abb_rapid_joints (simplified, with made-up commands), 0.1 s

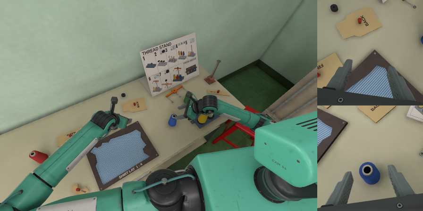R joints 45 21 -60 120 -136 78 15, 486 70 137, 29 56 -78, 89 -46 0, 62. L joints 65 95 -76 132 -102 46 10, 463 380 187, 49 -30 -82, -52 -85 0, 62. Torso joints 651. Base. Camera 51 298 913, 54 -13 -83, -16 -99 5
T_ROB_R: MoveAbsJ [44.7,20.9,-60.5,119.8,-135.6,78.4,15.2], v10, fine, tool0;
T_ROB_R: g_MoveTo 62.4;
T_ROB_L: MoveAbsJ [64.9,94.9,-75.8,132.4,-101.8,45.8,9.7], v10, fine, tool0;
T_ROB_L: g_MoveTo 62.4;
Set_torso [650.8];
Set_base [0.0,0.0,0.0];

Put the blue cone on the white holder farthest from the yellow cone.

T_ROB_R: MoveAbsJ [44.8,19.8,-61.1,119.4,-136.1,78.7,15.5], v80, fine, tool0;
T_ROB_L: MoveAbsJ [65.1,100.5,-77.5,129.1,-96.3,43.1,2.6], v400, fine, tool0;
Set_base [-0.1,-0.2,0.0];
